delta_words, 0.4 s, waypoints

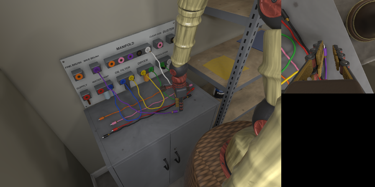R 143 713 626, 9 100 5, 9 4 -100, 23. Base. Camera 781, -8 68 73, 99 11 0

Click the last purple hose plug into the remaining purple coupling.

R left 41 down 45 away 12 ccw 2 tipright 1 B500500500
